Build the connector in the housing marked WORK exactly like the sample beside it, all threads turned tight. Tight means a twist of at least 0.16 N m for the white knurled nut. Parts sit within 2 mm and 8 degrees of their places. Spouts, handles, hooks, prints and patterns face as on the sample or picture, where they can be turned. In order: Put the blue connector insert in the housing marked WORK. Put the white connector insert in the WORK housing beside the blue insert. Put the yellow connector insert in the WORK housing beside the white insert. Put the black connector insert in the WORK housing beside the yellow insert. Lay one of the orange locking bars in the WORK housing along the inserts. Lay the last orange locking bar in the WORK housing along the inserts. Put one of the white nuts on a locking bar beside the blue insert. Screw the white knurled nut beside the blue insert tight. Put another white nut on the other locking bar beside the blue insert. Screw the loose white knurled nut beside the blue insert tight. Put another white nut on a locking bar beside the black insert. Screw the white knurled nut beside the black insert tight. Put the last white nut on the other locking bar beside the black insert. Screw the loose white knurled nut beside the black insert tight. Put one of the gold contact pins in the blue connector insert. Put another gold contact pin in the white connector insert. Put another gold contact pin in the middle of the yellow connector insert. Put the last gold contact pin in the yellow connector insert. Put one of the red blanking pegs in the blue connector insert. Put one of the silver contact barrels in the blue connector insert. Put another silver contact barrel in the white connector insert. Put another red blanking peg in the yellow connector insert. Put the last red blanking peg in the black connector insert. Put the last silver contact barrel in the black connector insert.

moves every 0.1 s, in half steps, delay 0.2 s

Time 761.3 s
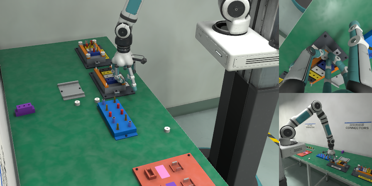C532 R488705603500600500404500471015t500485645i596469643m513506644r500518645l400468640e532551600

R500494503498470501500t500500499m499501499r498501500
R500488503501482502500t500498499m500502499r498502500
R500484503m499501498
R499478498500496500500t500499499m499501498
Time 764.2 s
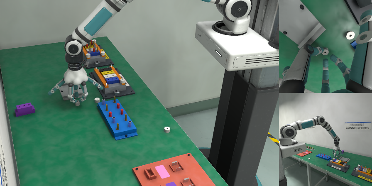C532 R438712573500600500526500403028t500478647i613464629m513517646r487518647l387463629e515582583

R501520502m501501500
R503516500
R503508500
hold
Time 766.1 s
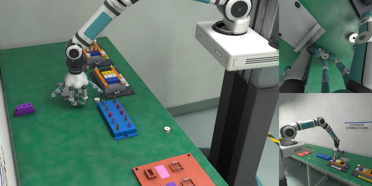C532 R438717573500600500526500403018t500484646i610464631m510513646r490514647l389464631e514585583

R510456507500494500500i494502505l506502505
R525440519500482500500i494502504l506502504
R545432536500468500500i493502504l505502504
R566440550500454500500i493502504l504501503
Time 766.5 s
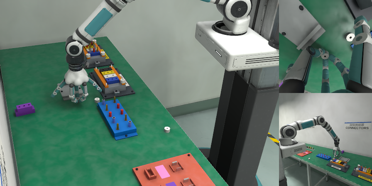C532 R439712573500600500528500404017t500484646i603467637m510513646r490514647l397467637e515581583

R580458562500444497500i493502504l504501502
R584476564500442497500i493502504m493493495l500499500
R579490560500444500500
R566498550500452500500i496501502l501500500
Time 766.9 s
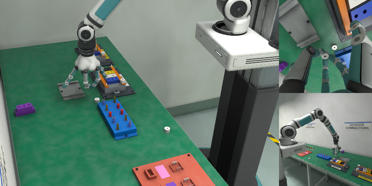C532 R452700584500600500557500418017t500484646i595469642m510513646r490514647l402468641e523563589

R549498538502464499500l500501500
R532500526502478499500
R517504512500490500500l502501501
R509508506500496500500
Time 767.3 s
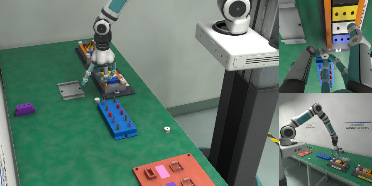C532 R467699595499600500583500444017t500484646i590471645m509513646r490514647l403468642e528555594

R504508502
R501506502r508490493l503501501
hold
Rl503501501
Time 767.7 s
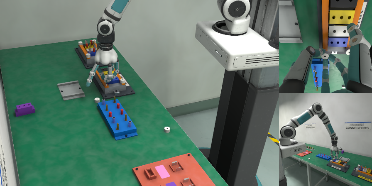C532 R469700597499600500585500448017t500484646i590471645m509513646r490514647l405469643e529555595

Rl504501502
hold
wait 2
R501502502
R501508502
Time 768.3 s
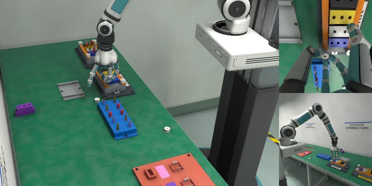C532 R469701597500600500585500448017t500484646i590471645m509513646r490514647l411471645e528555595

R503510500
R503510500
R503510500
R501506502
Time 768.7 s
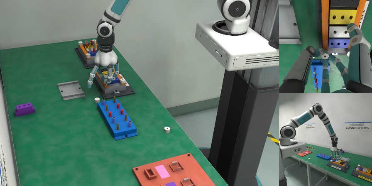C532 R469702597500600500585500448017t500484646i590471645m509513646r490514647l411471645e527556595

hold
hold
hold
hold
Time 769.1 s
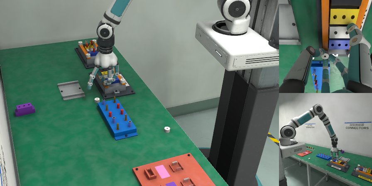C532 R469704597499600500585500448017t500484646i590471645m509513646r490514647l411471645e527557595

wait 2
R502500499500496500500t500506497m497496498r504494497
R502500499500492500500t500499500m500499500r500499500
R501500502500492500500m500501500r500501500
R501498502500492500500m500501500r499501500
R503498500500490500500t500500499m500501499
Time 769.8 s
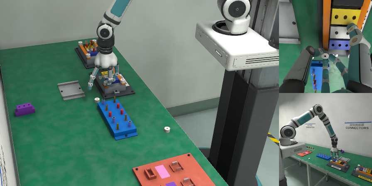C532 R469704597500600500587500451019t500482647i590471645m510513646r489515647l411471645e527557595

R502498499500484500500t500499499m501501499r499501499
R500498500500470500500t500497499m502503499r498503499
R501498502500462500500t500497500m502503500
R503498500500474500500i503499499r499502500l497499499
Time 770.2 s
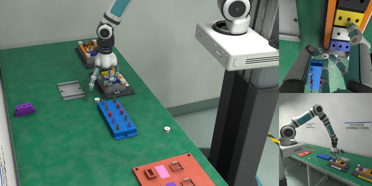C532 R469704596500600500592500461022t500481646i590471645m511515646r489516647l411471645e526557595

Ri512496493l488496493
Ri513496492l484495490
Ri513496492m500501501l484495489
Rt500501501i514495489m500500501r500499501l486495489
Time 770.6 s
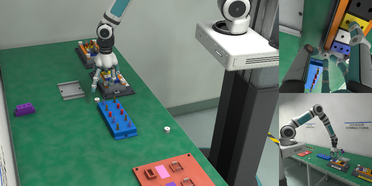C532 R469704596500600500597500476027t500479646i596469642m513517646r487518646l405469642e526557595

R501498502500504500500t500504500m498497500r502496500
R501498502500508500500m497496500r503496500
R501500502500512500500t500505500m497496500r503495500
R501500502500522500500t500499500m497496500r503496500l499500499
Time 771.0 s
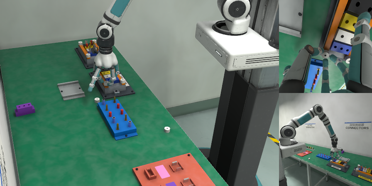C532 R469704596500600500597500474024t500481647i609464632m512516647r488516647l389464630e526557595

R503498500500544500500t500501499m499499499r501499499
R503498500498564501500t500505497i502500498m497497497r503497497l501501501
R501498502498584501500t500510495i499501501m495495496r504494496l506502505
R501498502500598500500t500511494i496502503m494493495r504492495
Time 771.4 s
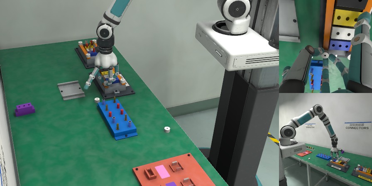C532 R469704596500600500587500450020t500481647i609464632m511514647r490514647l388463629e526557595

R501498502500602500500t500510495i495502504l506502505
R501498502500602500500i495501504m495493496r504491495l506502505
R501498502500604500500i498501502l506502505
R501498502500604500500l506502504
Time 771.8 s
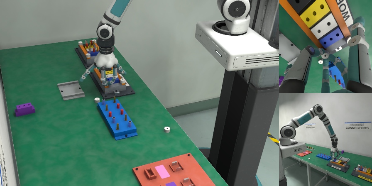C532 R469704596500600500531500405017t500484646i602467639m510513646r491514646l394465635e526557595

R501496502500604500500i499500500l506502504
R501496502500604500500l506502504
R501498502500604500500i498500501l507502504
R501498502500604500500i495502503r503491495l507502504
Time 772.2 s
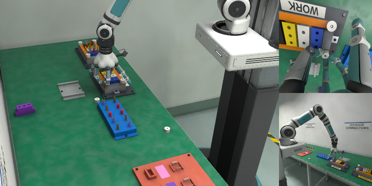C532 R469704596500600500454500411017t500484646i600468640m510513646r491514646l401468640e526557595

R501498502500604500500
R501498502500602500500l504502502
R502496503498602501500i497501502
R504496502498604501500
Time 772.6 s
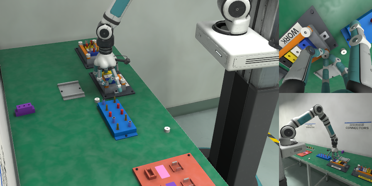C532 R468704596500600500405500470017t500484646i595469642m510513646r491514646l408470644e526558595

R503498500500604500500
R503498500500604500500
R504496502500604500500
R504496502500604500500
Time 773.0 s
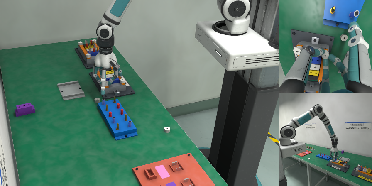C532 R468704596500600500411500546017t500483646i593470644m510513646r491514646l410471645e526557595

R503498500500604500500
R503498500500604500500
R503496500500604500500i501500499m493494495r502491496l502500501
R503498500498604501500
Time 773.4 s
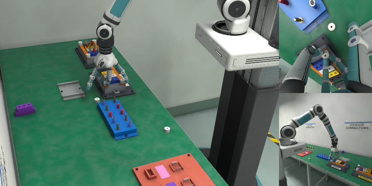C532 R468704596500600500471500596017t500483646i593470644m510513646r491514646l409471644e526558595

R503498500498604501500
R503496500500604500500i498500501m495493496
R503496500500604500500
R503496500500602500500
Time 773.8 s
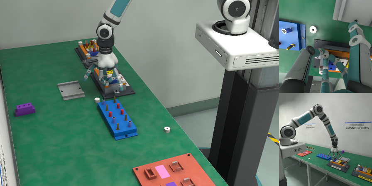C532 R468704597500600500548500588017t500483646i594470643m509513646r490513646l411472645e526557595

R503496500500592500500
R503498500500576500500
R502498499500548500500
R502496499500520500500
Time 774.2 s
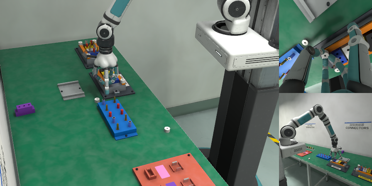C532 R468704597500600500594500534017t500483646i591470644m509513646r490513646l411472645e526557595

hold
hold
R503496500500496500500t500507496m496495497r502494497
R503496500500492500500t500502499m499499499r501498499
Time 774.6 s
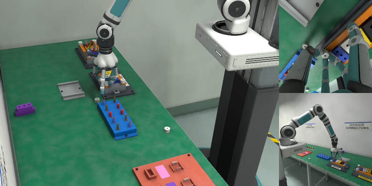C532 R469704597500600500598500519017t500483646i591470645m510513646r490513646l411472645e526557595

R502496499500492500500t500499500m500501500r500501500
R502496499500492500500m501501500
R501496502500488500500t500499500r499501500
R501496502500482500500m500500499
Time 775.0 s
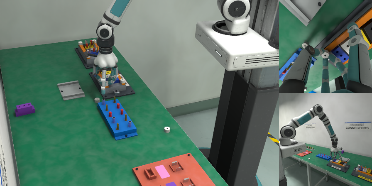C532 R469704596500600500597500524020t500482647i591470645m510514647r490515646l411472645e526557595

R501498502500460500500t500498500m501502500r498502500
R503498500500436500500
R503498500500416500500i503499499m502502500l497499499
R501498502498404501500t500499500i512496493r499501500l487496493
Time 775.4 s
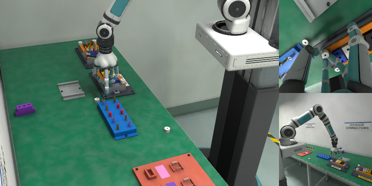C532 R469704597500600500588500547023t500480647i591470645m511516646r488516646l411472645e526557595

R501500502498398501500t500499500i512496492m501501500r499501500l487495492
R503500500500396500500l487495492
R503498500500396500500t500499500i510497491l489496492
R500498500500396500500i511497490r500501500l490497492
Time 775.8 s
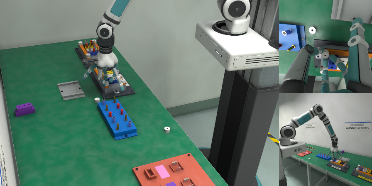C532 R469704597500600500534500594027t500479647i601467639m512517646r487517646l400468639e527557595

R501498502500396500500l493498494
R503498500500398500500
R501498502500398500500i507498494l498499498
R501498502500396500500i507498494
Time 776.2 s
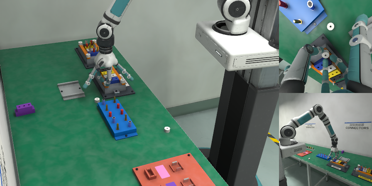C532 R469704596500600500457500590027t500478647i607465634m512517646r487518646l389464631e526557595

R501498502500396500500i504499496
R503498500500398500500i502499498
R502498499500398500500i502499498
R500498500500396500500
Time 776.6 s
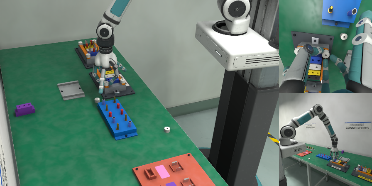C532 R469704597500600500406500534028t500478647i611464631m512517646r487518646l388463630e527557595

R501500502500396500500i501499499
R501500502500396500500
R503498500500396500500
R503498500500398500500
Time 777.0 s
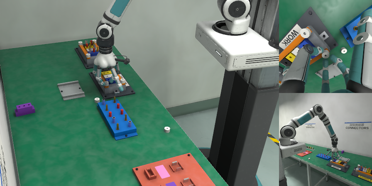C532 R469704597500600500410500457028t500478647i613463629m512517646r487518646l388463630e526557595

R501498502500398500500
R501498502500396500500
R501498502498396501500
R501498502498398501500
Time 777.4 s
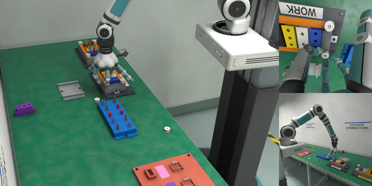C532 R469704596500600500467500406027t500479646i613463629m512517646r487518646l388463630e526557595

R501498502500398500500
R502498499501396502500
R502500499501396502500
R501498502500396500500
